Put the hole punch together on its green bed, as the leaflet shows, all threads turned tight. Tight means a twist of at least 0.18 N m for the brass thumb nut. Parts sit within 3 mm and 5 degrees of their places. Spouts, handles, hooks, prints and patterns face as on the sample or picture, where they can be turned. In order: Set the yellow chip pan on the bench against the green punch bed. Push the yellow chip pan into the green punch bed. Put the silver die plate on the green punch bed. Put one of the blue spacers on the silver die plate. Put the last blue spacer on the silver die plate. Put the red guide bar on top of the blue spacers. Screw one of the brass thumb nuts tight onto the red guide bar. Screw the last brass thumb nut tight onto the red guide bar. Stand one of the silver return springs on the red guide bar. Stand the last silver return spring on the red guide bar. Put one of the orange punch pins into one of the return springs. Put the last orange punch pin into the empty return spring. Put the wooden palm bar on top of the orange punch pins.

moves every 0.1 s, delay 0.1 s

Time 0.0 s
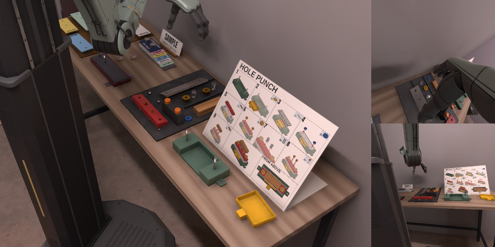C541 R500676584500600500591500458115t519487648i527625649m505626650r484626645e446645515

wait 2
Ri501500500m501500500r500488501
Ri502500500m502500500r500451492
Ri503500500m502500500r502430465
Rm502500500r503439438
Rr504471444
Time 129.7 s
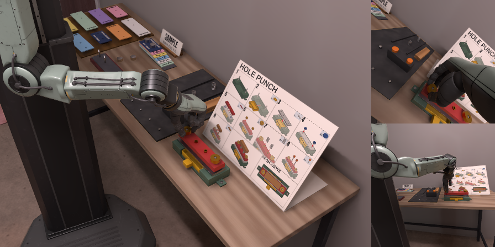C541 R499713491499600500581500559016t512537647i531571650m508576650r487549571e393653479

R501499499500525500500t516537484
R501499499500524500500
R501499498499520499500t519537484m498479490r500502499
R501498498499511499500
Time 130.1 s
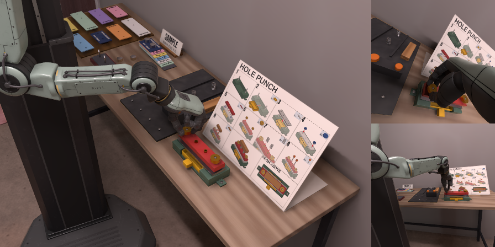C541 R499713492499600500596500526015t510539647i532569649m509577650r487550569e386652478

hold
Rt521536484m498478489
hold
R501499498500505501500t522537484i495484493
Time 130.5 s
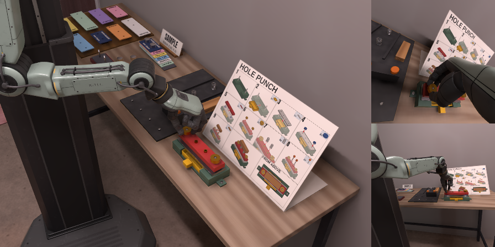C541 R499713492500600500598500518015t511539647i532569649m509577650r486552568e384652478

R501499498500514501500
R501499498499521501500t522537483
R501499498499524500500
R501499498500523500500
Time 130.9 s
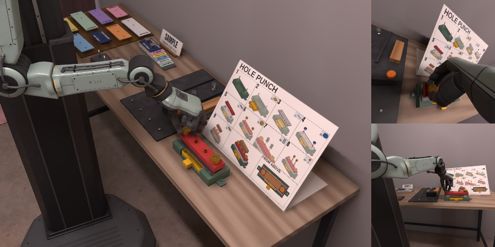C541 R499713492499600500600501501016t513538647i532570649m509577650r486552568e384652476

R500499497500515500500t523538483m498477489
R500499497499507500500
hold
hold
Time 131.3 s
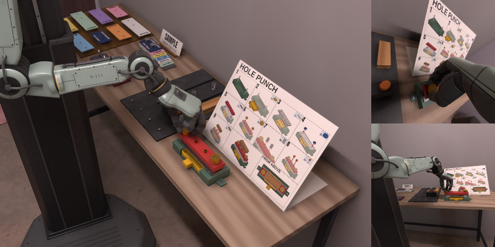C541 R499713492500600500598500480016t513538647i532569649m509577650r486552568e385652475

Rt517532488i496487494m498481491
Rt508512497i498495498m499492497
Rt500499500i500501500m501500500
Rm501500500
Ri500501500m500501500
R500500497t502500500i500501500
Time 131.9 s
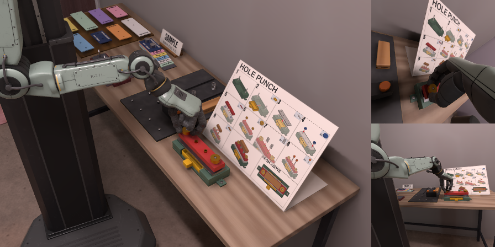C541 R499713492500600500598500480020t511536648i533571649m510579650r486552568e385652475

Rt502499500i499502500m500502500
Rt503495500i500508500m500506500r500499503
Rt505491500i499513500m500509500r500497507
Rt506492501i498513500m499506500r500497508
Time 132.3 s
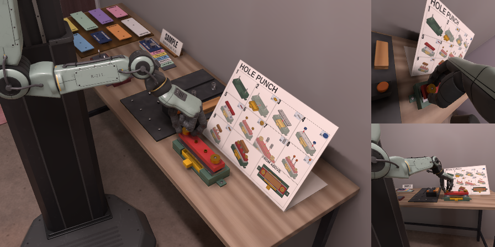C541 R500713491500600500598500479025t513533648i533575650m509581650r487552568e385652475

Rt504496501i498506500m499502500r500498508
Rt502500501m499499500
R500499500i500498500m500498500r500500503
R500494500
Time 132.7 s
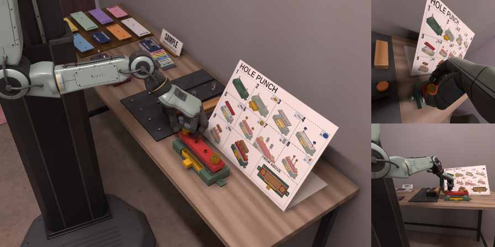C541 R500713491500600500598500479041t519526649i531586650m508587650r487548578e385652475

R500488500r500500501
R499486500
R499488500
R500494500
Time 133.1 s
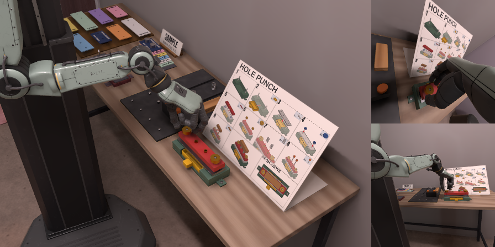C541 R499708491500600500598500479039t519527649i531585650m508585650r487549579e385652475

hold
R500500500
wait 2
Rt500497501i499505502m499496498
Rt500486502i496518503m498481486
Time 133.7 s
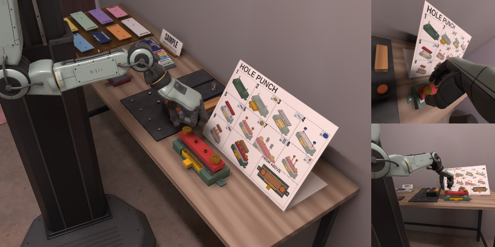C541 R499707491500600500598500479039t519527649i531585650m508585650r487549579e385652475

Rt500472501i495529502m498471466
Rt501468499i492531498m500473453
Rt501473496i493523495m501489459
Ri494511496m501497479
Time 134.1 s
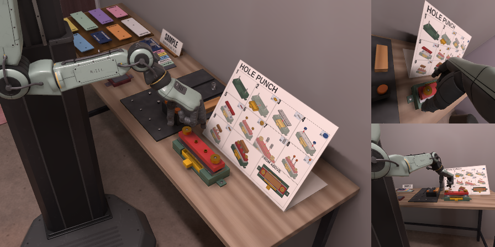C541 R499707491500600500598500479064t519502651i526614652m506556617r487549579e385652475

Rt500493498m501498491
Rm500499494
hold
R500500502500499500500t500507501i500499500
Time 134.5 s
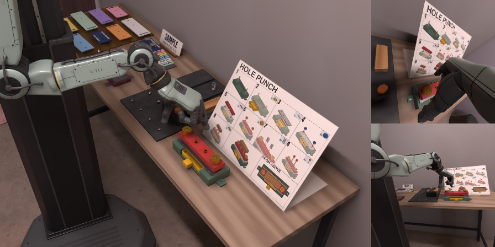C541 R499707491500600500598500479080t520487647i520620650m508552593r487549579e385652475

R499500511500495500500t500511501i500496500
R498500521500490500500t500513501i500494500
R500500533500486500500t500512501i500494499
R504499544500484500500t500511500
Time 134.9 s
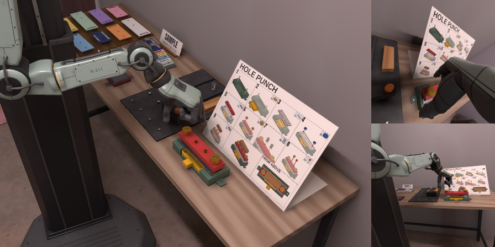C541 R499707496500600499599500487066t520497648i520612652m507553590r487549579e385652474

R509499552501483500500t500511500
R512500557501482501500t500511500i500498499
R516500558501483501500t500511500i500494499
R519499558501484500500t500510500i500491500
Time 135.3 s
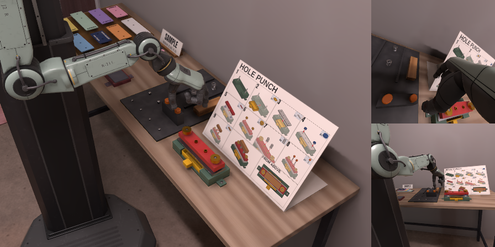C541 R502707518500600499599500512051t520510649i520609650m507553590r487549579e394653476

R521500557501484500500t500510500i499489500
R523501555501485500500t500509500i499489500
R524506554502486500500t500508500i500489500
R524511551502487500500t500508500i500489500
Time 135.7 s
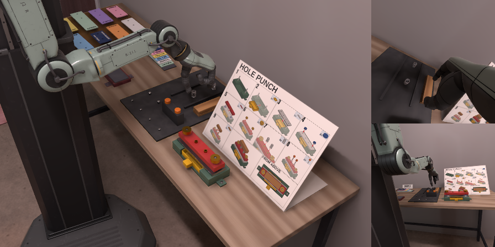C541 R511707543500600498593501536033t520523649i519596650m507553590r487549579e411652485

R522515543501488500500t500508500i501489500
R518516533501490499500t500502500i501489500
R513513523501494499500t500503500i500494500
R508509514501496500500t500502499i500496499
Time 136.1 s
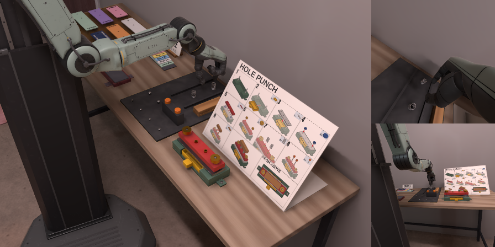C541 R521714562499600499585501552018t519531649i520583650m508553590r487549579e426648496

R504505507t501516496i502485496m500500497r500500498
Rt500501500i500499500m501500500r500500501
Rt501506499i501493499m500500499r500500499
Rt500493502i499507502m500500502r500500501
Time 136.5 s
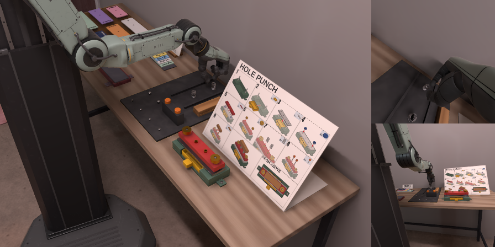C541 R523717567499600499583501555003t520540647i522572648m508553588r487549579e430647498

R501500500i499504501
R504505504t499495501
R507511509501500499500
R506514508
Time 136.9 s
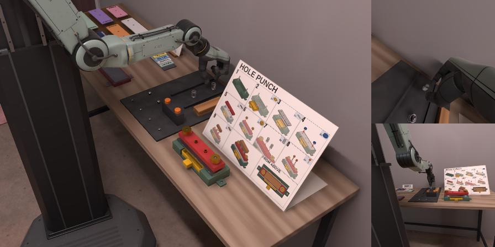C541 R523718567499600500583501555012t520534649i521578650m508553590r487549579e431646499

R503514504
R501511502
R500509500
R500505499
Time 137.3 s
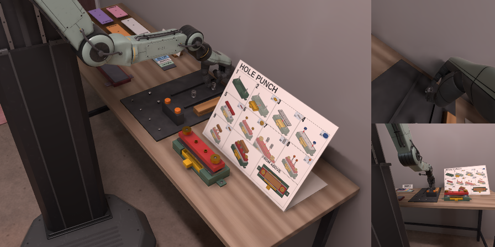C541 R525723570500600500583500555013t519533649i520578650m508553590r487549579e434644502

hold
hold
R500500500
Rt500502500i500498500
Rt500505500i500495500
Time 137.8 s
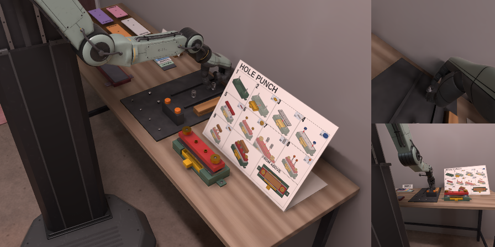C541 R525725570500600500583500555013t519533649i520578650m508553590r487549579e435644502

Rt500505500
Rt500504500i501495500
Rt500504500i501495500
Rt500504500i501495500
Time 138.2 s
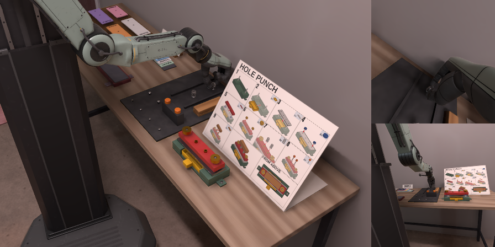C541 R525725570500600500583500555005t520538649i521573650m508553590r487549579e435644502

Rt500500499i500499500
Rt500504498i500496498m500500498r500500499
R500498500t501506498i501494497m500499496r500500496
R499489499i501494498
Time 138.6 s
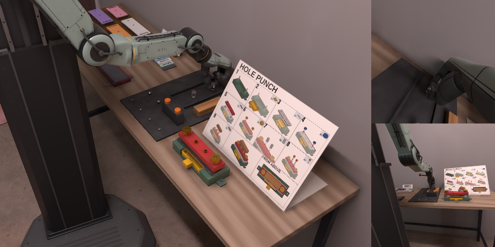C541 R525725570500600500583500555004t520539648i521571650m508553589r487549579e435644502

R498478496m500500496r500500496
R495470486m500500496r500500497
R491466477t500505499m500500496r500500497
R488465467m500500496r500501497
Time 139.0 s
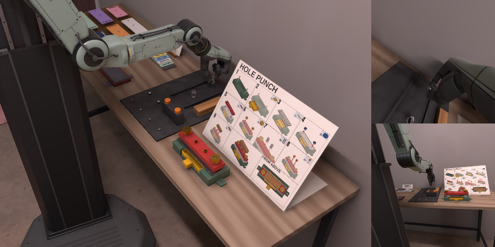C541 R524714565500600501583499555003t520540648i522571650m508552584r487549574e431646498

R487466458
R486474449m500500497r500501497
R486486442
R486495439m500501497r500501498
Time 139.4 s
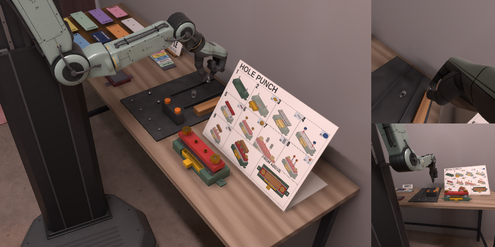C541 R518701546501600501583499555003t520539648i522571650m508553580r487550571e420651488

R487500437
R489501436
R491501436
R494501436
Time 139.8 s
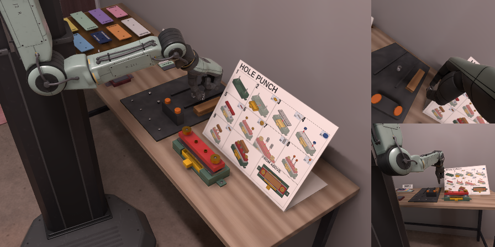C541 R513700518501600501583499555003t520539648i522571650m508554578r487551569e407653480

R496502436
R498502436
R500502436
R503506442
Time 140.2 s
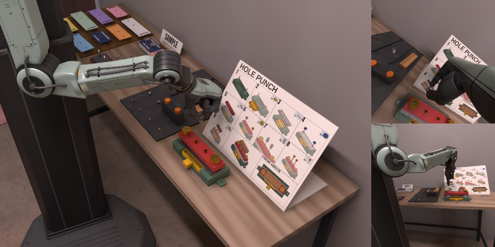C541 R511701490501600502583499555003t520539648i522571650m508554577r487551569e403653478

R506512453
R507515466
R505515481
R503511491
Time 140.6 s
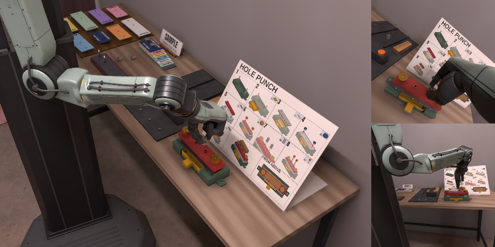C541 R513706471500600501583499555003t520539648i522571650m508554577r487551569e408653476

hold
hold
R500501500
R501504500
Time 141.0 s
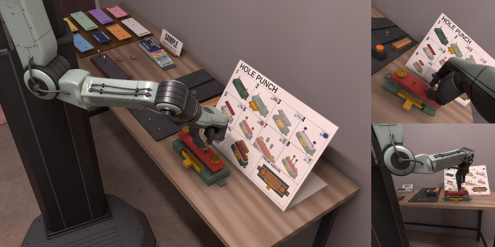C541 R513708470500600501583500555003t520539648i522571650m508554577r487551569e409653475

R502508501
R501508501
R500506500
hold
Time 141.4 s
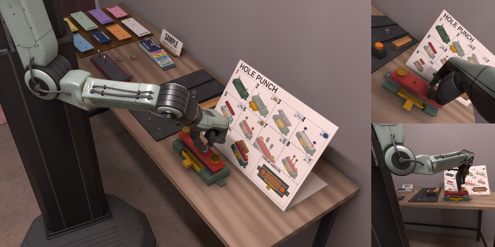C541 R514711470500600500583500555003t520539648i522571650m508554577r487551569e410653475

R500501500
hold
R500500500
Rt500504499i500496499
Rt500501500i500499500
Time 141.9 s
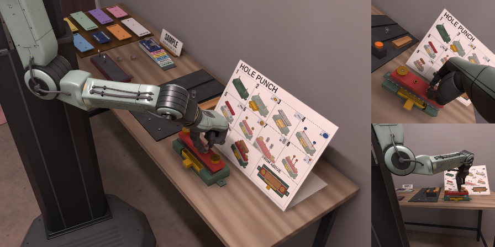C541 R514711470500600500583500555003t520539648i522571650m508554577r487551569e410653475

Rt500499500i500501500
hold
Rt500499500i500501500
Rt500499500i500501500
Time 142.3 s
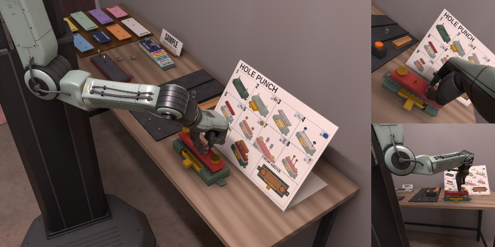C541 R514711470500600500583500555005t520538648i521572650m508554577r487551569e410653475

Rt500497500i499503500
Rt500495500i499506500m500500502r500499503
Rt500496500m500501505r500499506
Rt500498500m500501506r500498507
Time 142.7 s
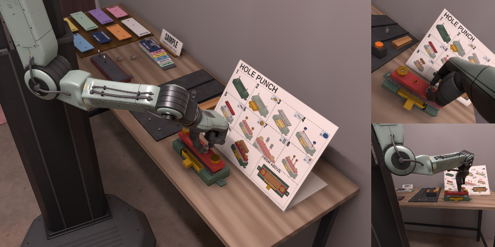C541 R514711470500600500583500555010t519535648i521575650m508554578r487550570e410653475

R500498500m500499508r500499506
R500488501m500498505r500499504
R499479505m500499505r500500503
R497486524
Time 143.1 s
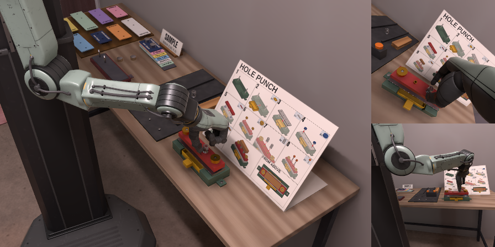C541 R514709470500600501583500555013t519533648i521579650m508553586r487548578e410653475

R494498544m500500503
R493505557
R492508563
R492510563
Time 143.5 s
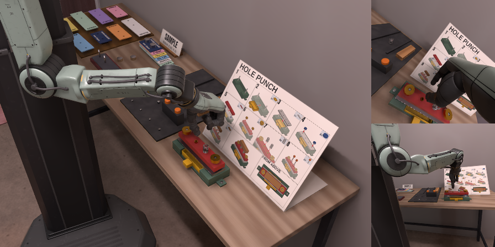C541 R512706487500600500583500555013t519533648i521579650m508552590r487549579e405653478

R492510561
R492509561
R492510562
R493510563
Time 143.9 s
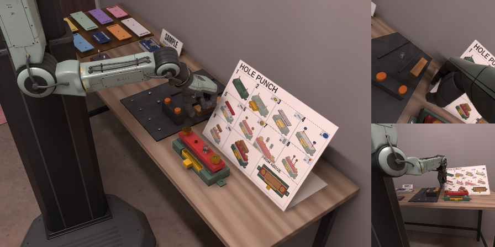C541 R508711515500600499583501555013t519533648i521579650m508552590r487549579e402653478

R493509563500500500500
R493508558
R494508550
R496506538
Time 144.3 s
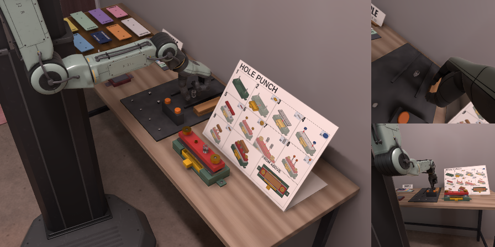C541 R505715542500600498583501555013t519533648i521579650m508552590r487549579e407653482

R497503525
R499501513
R500501504
hold
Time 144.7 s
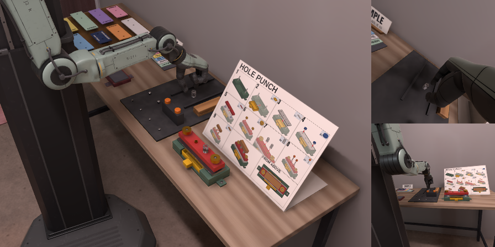C541 R504717554500600499583501555013t519533648i521579650m508552590r487549579e411652485

hold
R504505505501500500500
R508511510
R508513508
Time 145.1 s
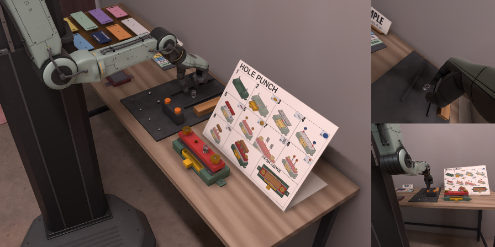C541 R504718555500600500583500555013t519533648i521579650m508552590r487549579e412652486

R505513504
R501512502
R499509500
R499505500
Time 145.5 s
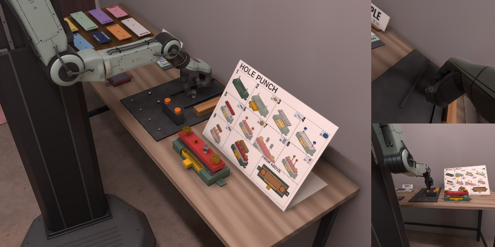C541 R507724558499600500583501555013t519533648i521579650m508552590r487549579e415652488

R500502500
hold
hold
Rt500501500i500498500
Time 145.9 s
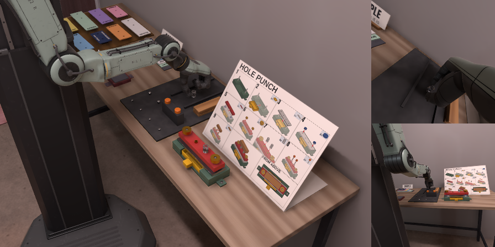C541 R506725558500600500583500555013t519533648i521579650m508552590r487549579e415652489

Rt500504500i500495500
hold
Rt500504500i501494500
Rt500504500i501494500
